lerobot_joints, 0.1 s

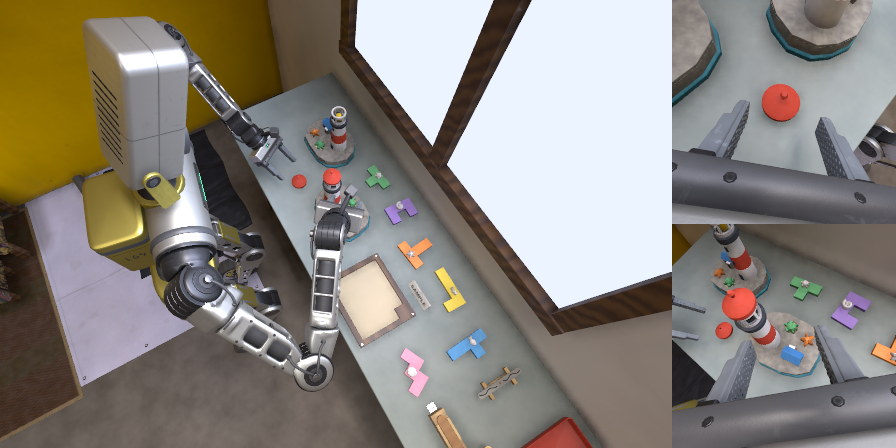R joints 45 45 -42 128 -116 71 9, 427 -71 271, 41 60 -69, 83 -57 0, 60. L joints 51 80 -102 130 -165 20 44, 324 204 72, 47 -50 -73, -72 -69 0, 68. Torso joints 438. Base. Camera 253 -471 1175, 13 36 -92, 94 -34 0
{"right_j1.pos": 45.3, "right_j2.pos": 45.0, "right_j3.pos": -42.1, "right_j4.pos": 127.9, "right_j5.pos": -115.5, "right_j6.pos": 71.4, "right_j7.pos": 9.2, "right_grip.pos": 55, "left_j1.pos": 51.4, "left_j2.pos": 80.3, "left_j3.pos": -101.9, "left_j4.pos": 129.8, "left_j5.pos": -165.0, "left_j6.pos": 19.8, "left_j7.pos": 43.8, "left_grip.pos": 62, "t1.pos": 438.2, "forward.pos": 0.0, "left.pos": 0.0, "turn_left.pos": 0.0}

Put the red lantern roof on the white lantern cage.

{"right_j1.pos": 34.8, "right_j2.pos": 55.3, "right_j3.pos": -38.4, "right_j4.pos": 130.7, "right_j5.pos": -114.3, "right_j6.pos": 62.2, "right_j7.pos": 4.5, "right_grip.pos": 55, "left_j1.pos": 51.4, "left_j2.pos": 80.3, "left_j3.pos": -101.9, "left_j4.pos": 129.8, "left_j5.pos": -165.0, "left_j6.pos": 19.9, "left_j7.pos": 43.8, "left_grip.pos": 62, "t1.pos": 438.3, "forward.pos": 0.0, "left.pos": 0.0, "turn_left.pos": 0.0}
